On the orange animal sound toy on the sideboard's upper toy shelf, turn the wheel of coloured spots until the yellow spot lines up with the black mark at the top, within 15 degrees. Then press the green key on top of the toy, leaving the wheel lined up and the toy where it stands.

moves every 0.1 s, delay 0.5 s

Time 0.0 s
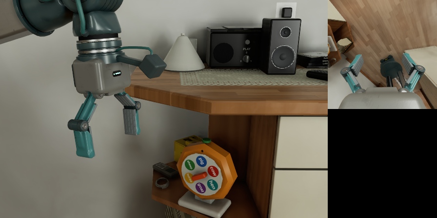C517 R480557364507599493448498415096e453507376

hold
R501502502499501499500
R503506505498501496500
R507513513496503491500
R510522521493505486500
R514531531491507480500
R517537538489509475500
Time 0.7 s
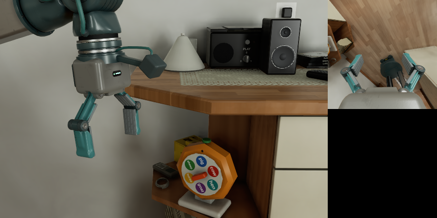C517 R480557364508599492448497415096e453507377

R517540542490509471500
R516540544491508468500
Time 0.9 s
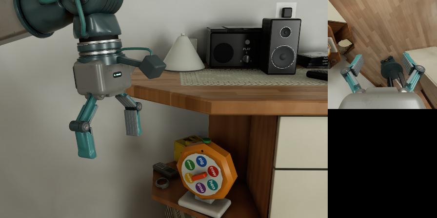C517 R481558365510599491447498415096e453507377

R515540544494506466500
R514540545497504465500
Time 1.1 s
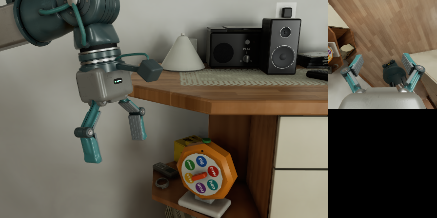C517 R483562369518597486444499417096e450511382

R514541545501501466500
R514542546503498466500
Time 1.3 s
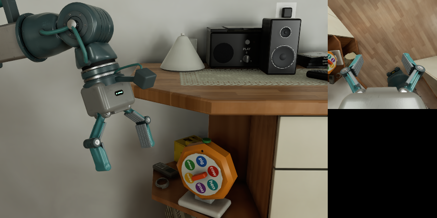C517 R486569376532592478440502420096e445519391

R516542546507493468500
R519541546509489470500
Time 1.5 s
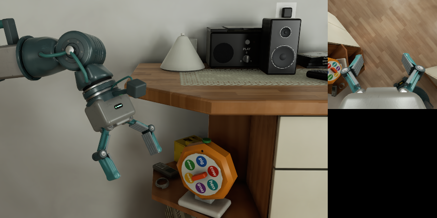C517 R489576384547583472437510423096e439529401

R517533539510487477500
R512523527508490485500
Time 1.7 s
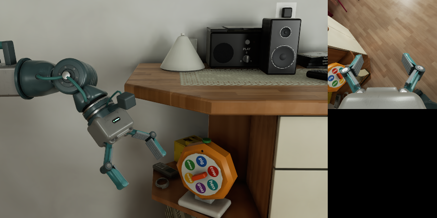C517 R491584391563571469438522424096e432540410

R507513516505493492500
R506509511504495495500
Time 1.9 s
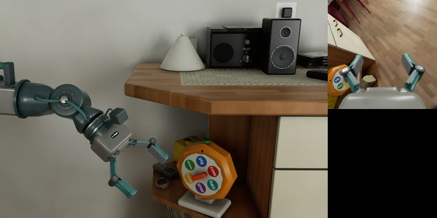C517 R495593401579554473448538424096e425559418

R506508510503495496500
R506507508503496496500
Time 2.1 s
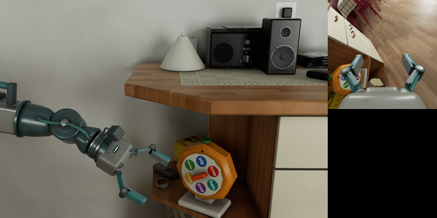C517 R497598407587544479458548423096e423565419

R505507508502496495500
R505508510503495496500
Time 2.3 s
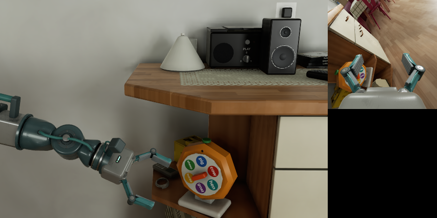C517 R499601411592538487467554423096e423573420

R505509511503495496500
R505508511503495497500
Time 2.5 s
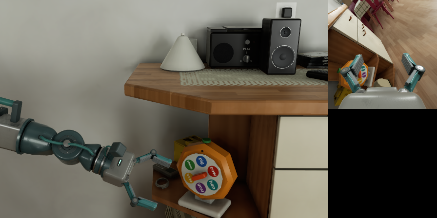C517 R500603413593535490470557423096e423575420

R509511516505491495500
R515518528510483492500
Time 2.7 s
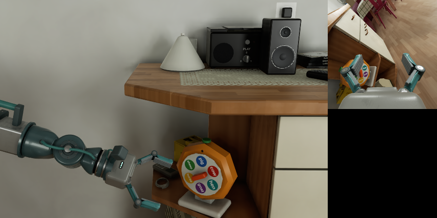C517 R501604415594532494475559424096e424578419

R520524539513476490500
R521527544515472490500
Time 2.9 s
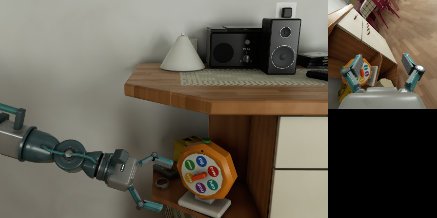C517 R502605416595530496478561424096e424580419

R519525545515470492500
R516523543514469495500
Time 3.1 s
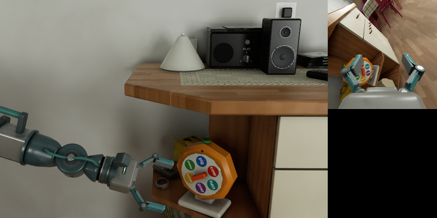C517 R503607418596528499481563424096e425582419

R513522540513468497500
R510520537512467499500
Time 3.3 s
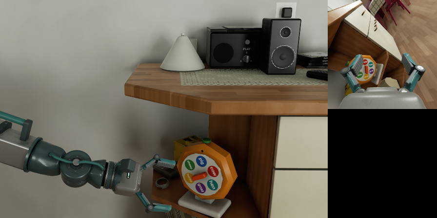C517 R507611425597521516497570428096e429590417

R507519532510468500500
R504517527508471502500
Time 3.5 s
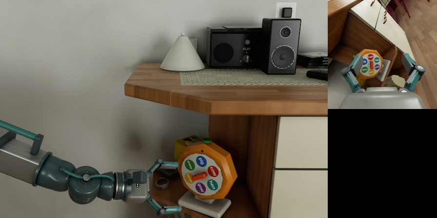C517 R510614431594515529509574434096e431594417

R501514519506476502500
R500509512504483502500
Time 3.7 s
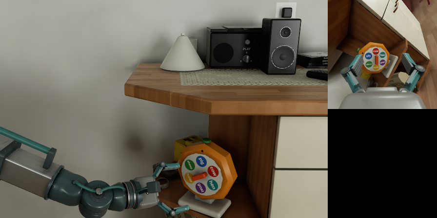C517 R513619440585508552526580446096e442604413

R500505506502489501500
R500502503
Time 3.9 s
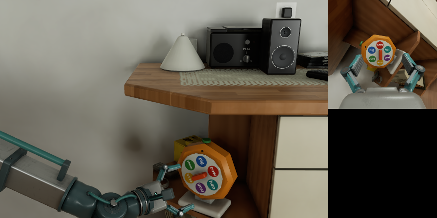C517 R514622445577504564533583454096e446607412

hold
hold
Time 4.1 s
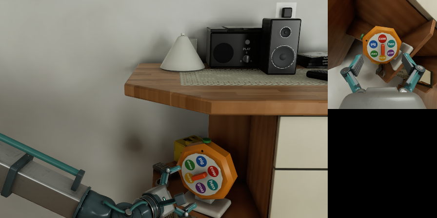C517 R515625450565502576539585465096e454612409

hold
R502501504500500500460
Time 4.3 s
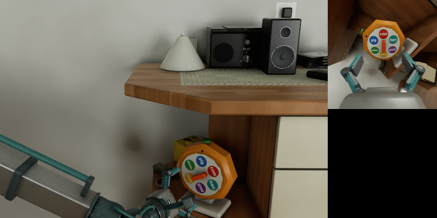C517 R514627452557501582541586471096e459615408

R505502508501500500460
R509504516501500500460
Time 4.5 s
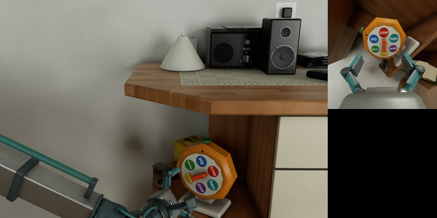C517 R515627452554500584542586472096e461616407

R512506522
R515506527500500500460
R517505529500500501460
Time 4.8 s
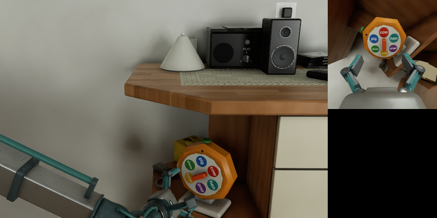C517 R515627452554500584542586472096e461616407

R516503526
R514501523
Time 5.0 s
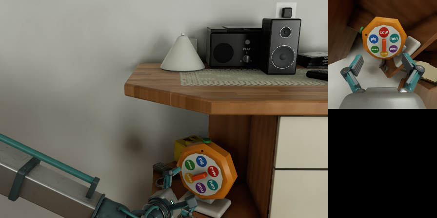C517 R515628454554500584542586473093e462616408

R511500518
R509500514
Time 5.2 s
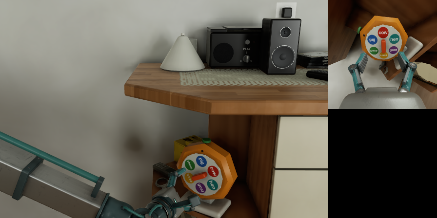C517 R518629458554500584542587473071e464617411

R507500510
R505500506
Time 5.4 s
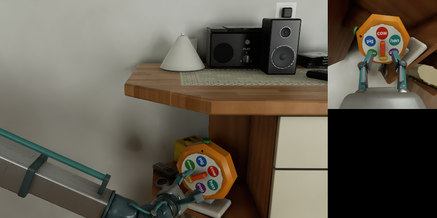C517 R521630464554500584542587473038e468619417

R502500503
hold
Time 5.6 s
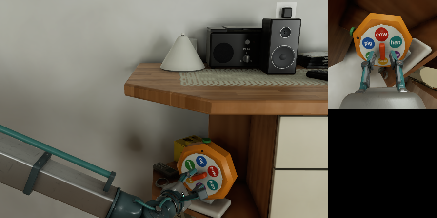C517 R523630467554500584542587473038e469619419

R500500501500500500474
hold
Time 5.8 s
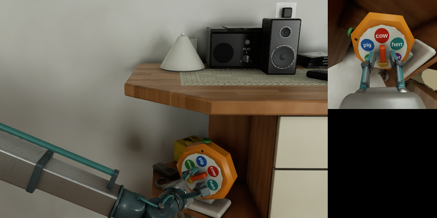C517 R525630469554500584542587473038e471619421

R500500500
hold
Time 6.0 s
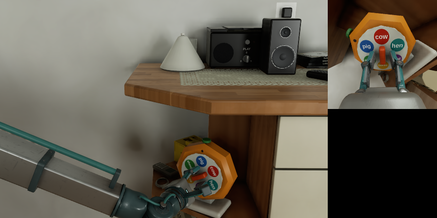C517 R526630471554500584542587473038e472619423

hold
hold
hold
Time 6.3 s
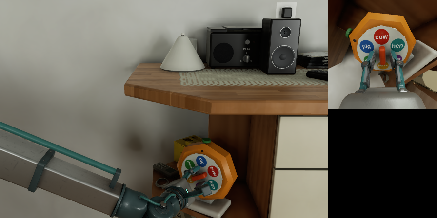C517 R526630471554500584542587473038e472619423

R500500500503500505495
R500500500507500511500
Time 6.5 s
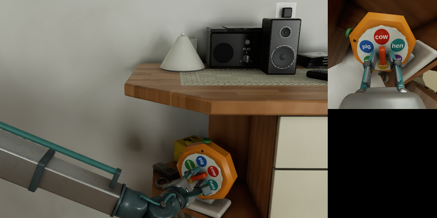C517 R526630471554500584542587473026e472619423

R500500500515500522500
R500500500521500532500
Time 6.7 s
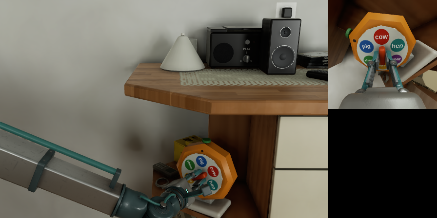C517 R526630471554500584542587473016e472619423

R500500500525500539500
R500500500527500542500
R500500500528500544500
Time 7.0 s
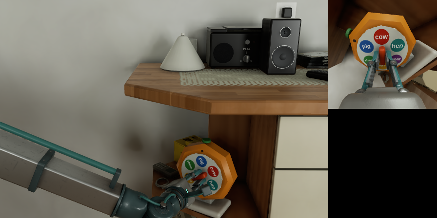C517 R526630471554500584541588474016e472619423

R500500500529500545500
R500500500529500545500
